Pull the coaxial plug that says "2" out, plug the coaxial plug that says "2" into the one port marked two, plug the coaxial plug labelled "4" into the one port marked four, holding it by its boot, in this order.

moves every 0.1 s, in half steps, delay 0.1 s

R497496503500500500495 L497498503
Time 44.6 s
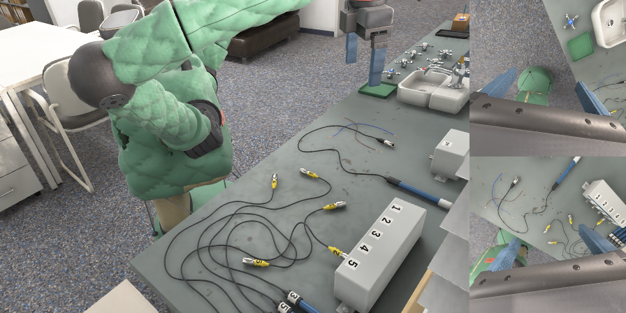C535 R554574416500600500508500400110e433551397 L589575556500600500509500400110e519544659

R492504493500504500500
R487516478500512500486
R479532457500520500500 L497496500
R470544440500528500489
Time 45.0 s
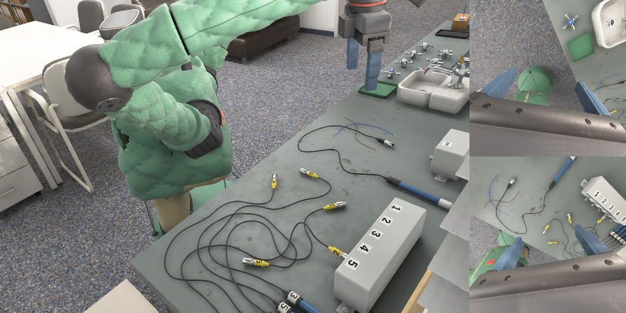C535 R552577413500600500503500400096e431552396 L589575556500600500509500400110e519544659

R466552430498534499500e464524487
R464558426498536499490e461520493
R464556426500536500500
R464558423500538500490
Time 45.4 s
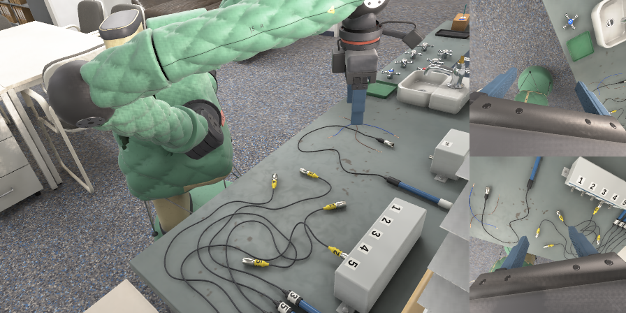C535 R547587400500600500483500401075e423557394 L589575556500600500509500400110e519544659

R462558425499538502500 L499498502
R462560422497538500490e474550469
R462558422497538500500e476554466
R464560423500536500490e477536480
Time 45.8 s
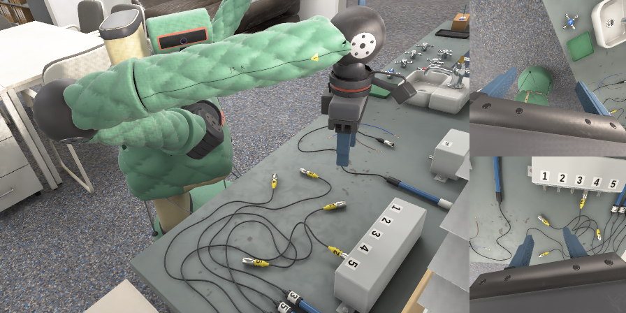C535 R539601382500600500454500411055e414564391 L589575556500600500509500400110e519544659

R464560426500536500500
R466564430498532499493
R469568438497524500500 L497498503
R474572445499516502500
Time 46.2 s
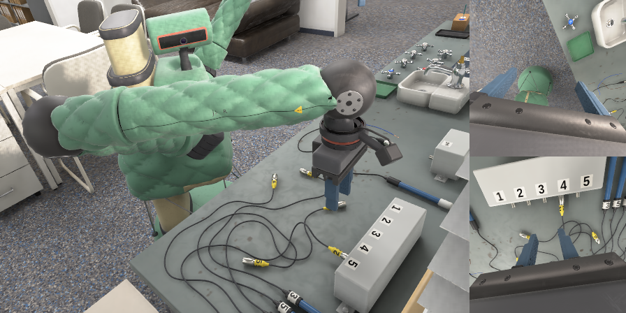C535 R532615366500600500434501425038e408570389 L589575557500600500509500400110e519544659

R480562462500508500500
R487546475
R491526489
R496506499497500500497
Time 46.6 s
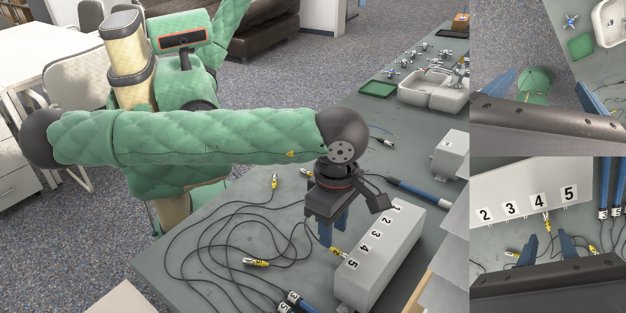C535 R528628359500600501430501428038e405574387 L589575556500600500509500400110e519544659

R499496502497500500497
hold
hold
hold
hold
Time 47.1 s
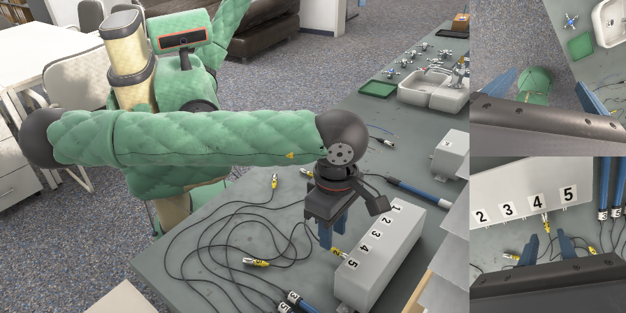C535 R528628358500600499430500428035e405575387 L589575556500600500509500400110e519544659

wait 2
R497496503
R497494503
hold
R497494503
hold
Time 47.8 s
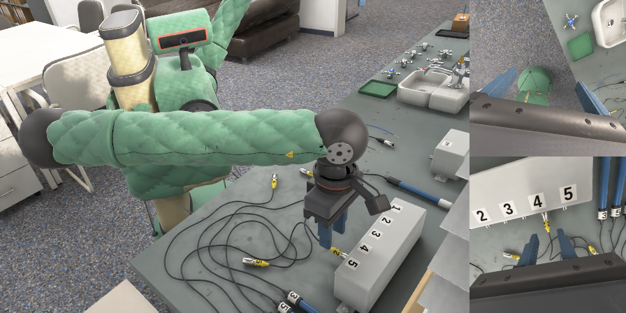C535 R528628359500600499430500428035e405574387 L589575556500600500509500400110e519544659

hold
R500510497500500500496e512500495
R502522494501500498493
R502530494
R501528496
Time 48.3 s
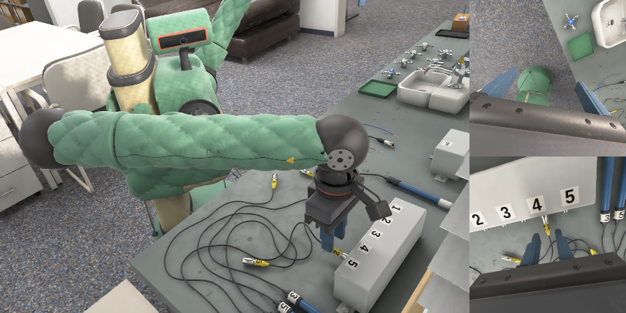C535 R528630358500600500430500428028e405575387 L589575556500600500509500400110e519544659

R501522498
R500516503
R497510503
hold
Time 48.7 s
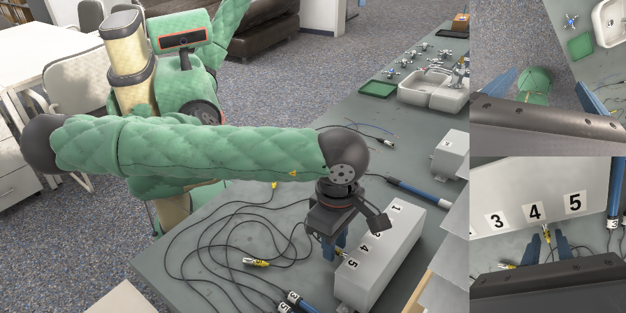C535 R529636358501600500430500428028e405576386 L589575556500600500509500400110e519544659

hold
R499496502500500500472
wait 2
R499496502
hold
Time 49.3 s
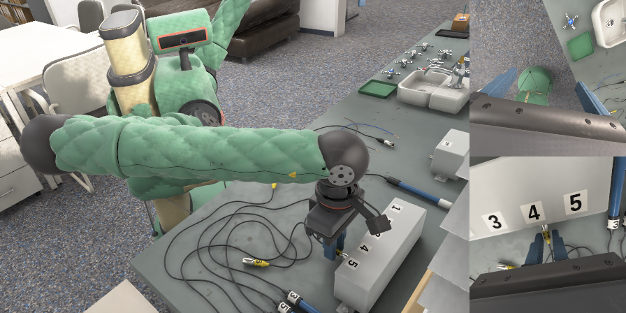C535 R529636357500600500430500428017e405577386 L589575556500600500509500400110e519544659

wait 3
R493496505
R488496511
R483496517
R479496521
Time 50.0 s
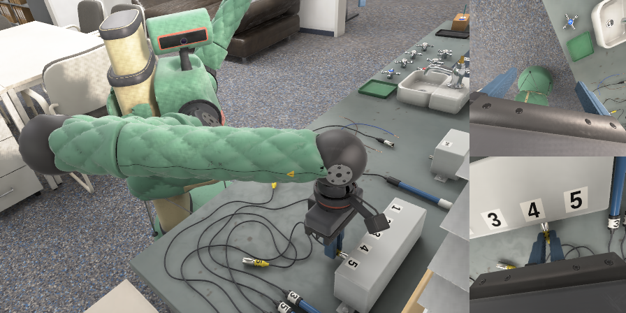C535 R529637358501600500430501428009e404577386 L589575556500600500509500400110e519544659

R485496524
R496496529
R512496535
R525496541500502500500
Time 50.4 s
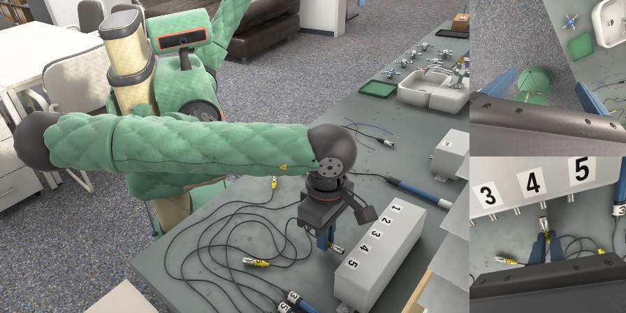C535 R526636363500600500430500428009e402576388 L589575556500600500509500400110e519544659

R536498544
R540496546
R539496540
R535496533
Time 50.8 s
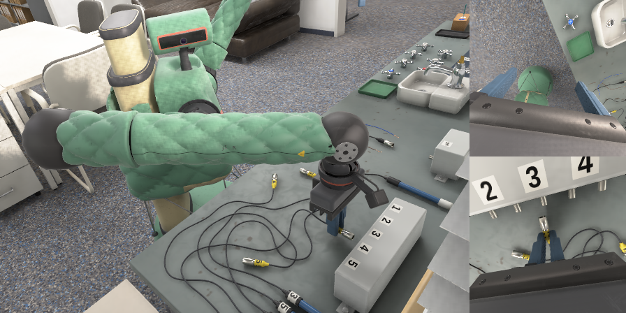C535 R534636372500600500429500429009e407574386 L589575556500600500509500400110e519544659

R525496520
R518496510e529496494
R511496502
R507496498
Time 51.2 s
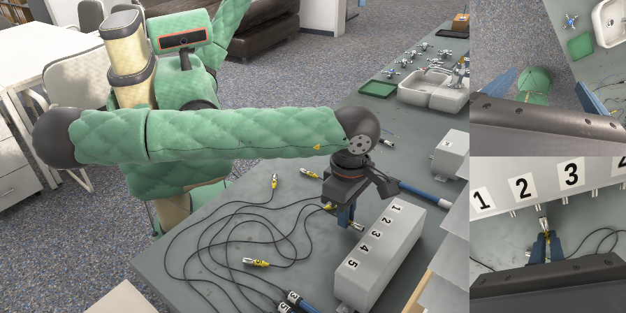C535 R539636375500600500430500429009e413574385 L589575556500600500509500400110e519544659

R505496494
R502498494
R501498498
hold
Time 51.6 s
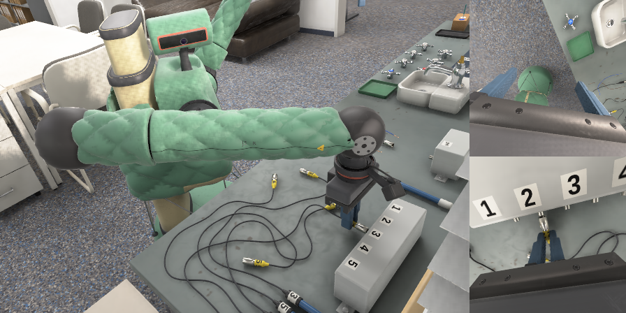C535 R540636374500600500430500429009e414574384 L589575556500600500509500400110e519544659

hold
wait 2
R500496500
hold
R501496498
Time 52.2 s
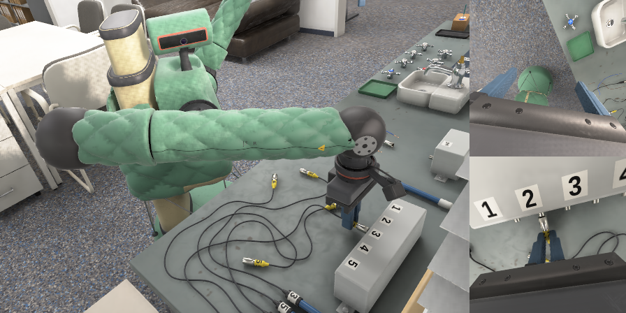C535 R541636374500600500430500429009e414574384 L589575556500600500509500400110e519544659

hold
R501496498
hold
R501496498
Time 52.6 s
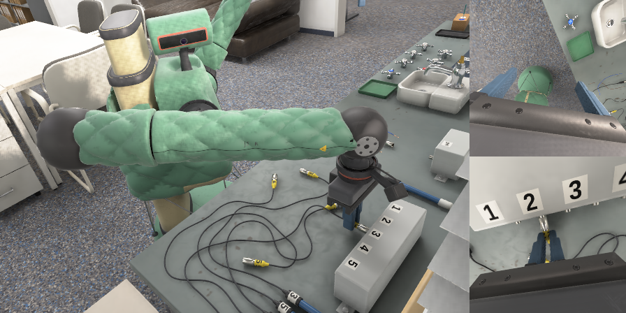C535 R541636374500600500430500429009e415574384 L589575556500600500509500400110e519544659

hold
hold
hold
R500496497
R504496495
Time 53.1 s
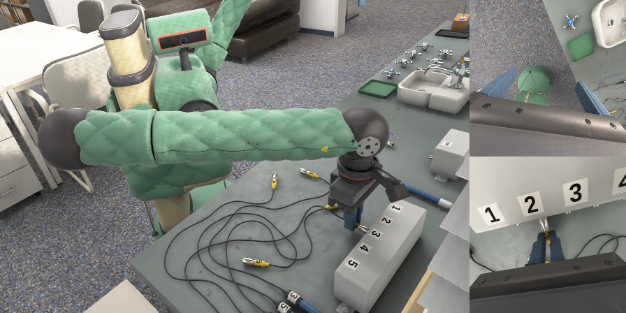C535 R542636373500600500430500429009e415574384 L589575556500600500509500400110e519544659

R507496492
R508496491
R508496491
R509496489
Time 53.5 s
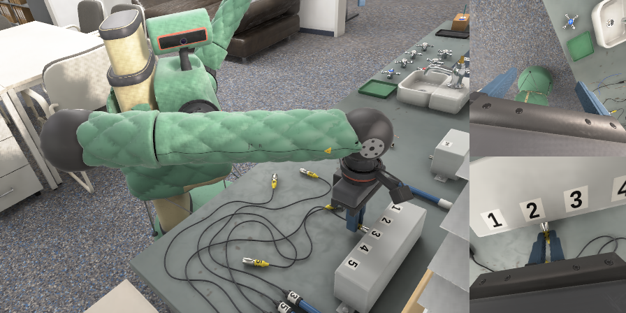C535 R542636372500600501430500429009e417574383 L589575556500600500509500400110e519544659

hold
hold
R501496498
R497496500
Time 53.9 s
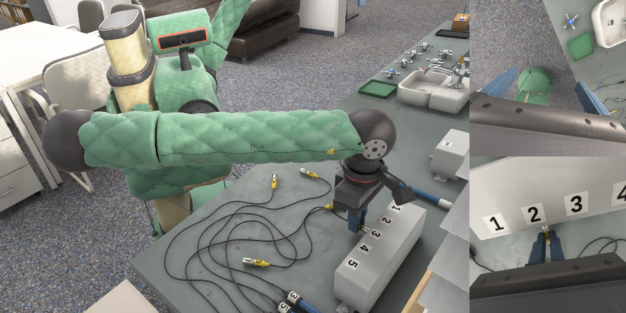C535 R543636372499600501430500429009e418575383 L589575556500600500509500400110e519544659

R496496502
R495496503
hold
hold
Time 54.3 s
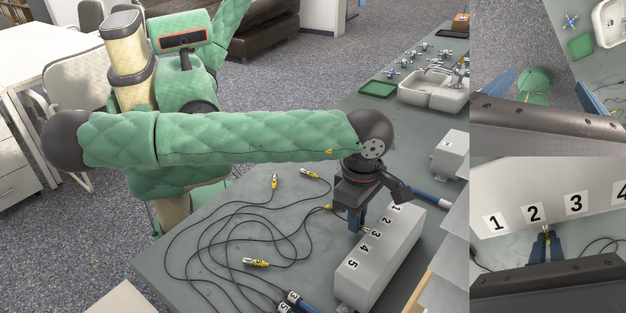C535 R543636372500600500430500429009e417575383 L589575556500600500509500400110e519544659

R497496503
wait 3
R496496502500500500522
hold
R495496503
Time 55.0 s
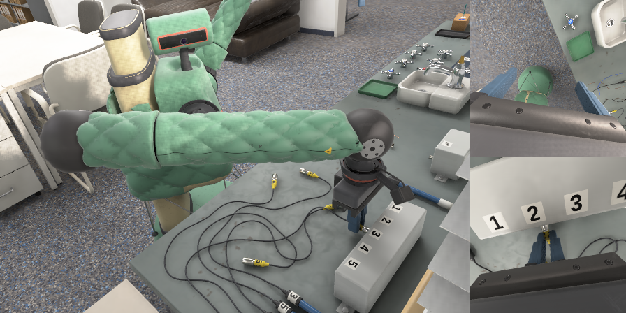C535 R543637372501600500430500429009e417575383 L589575556500600500509500400110e519544659

hold
hold
hold
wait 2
R500488500
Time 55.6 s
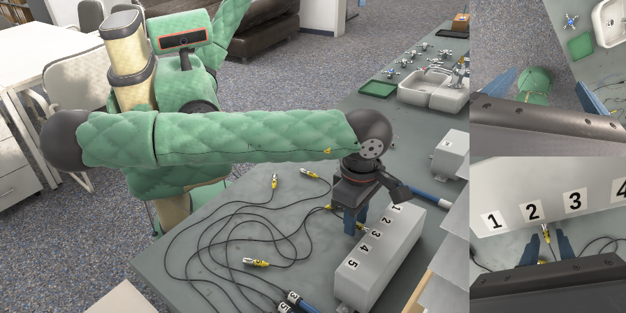C535 R543637372501600500430500429031e416574383 L589575556500600500509500400110e519544659

R500470500500498500500
R496452505500492500500
R487446512500480500500
R480454520500468500500
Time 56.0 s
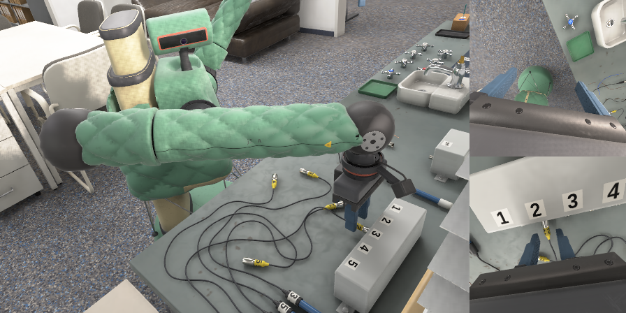C535 R543632372500600500431500427031e416574383 L589575556500600500509500400110e519544659

R477472523500464500500
R476488524500462500500
R475496526500460500500
R475500529500460500500
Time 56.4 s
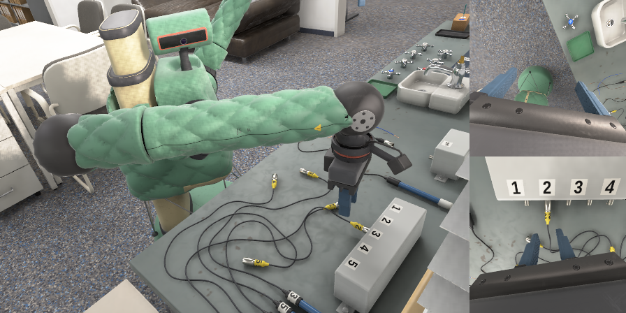C535 R539626376501600500451500413031e412577383 L589575556500600500509500400110e519544659

R475502529500462500500
R475500529500462500500
R475500526500462500500e490520494
R475500526499462502500
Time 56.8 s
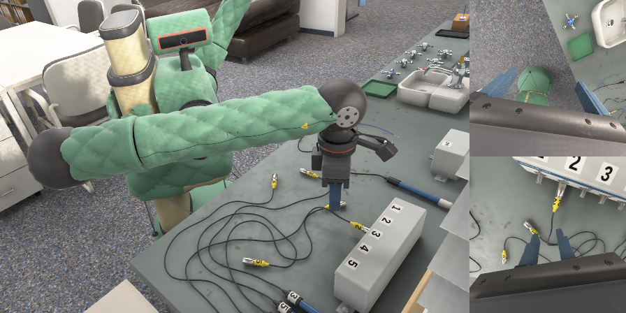C535 R534626381501600500473500404031e408583381 L589575556500600500509500400110e519544659

R476500527499462502500
R476500527500462500500
R476500527500462500500
R473500527500462500500
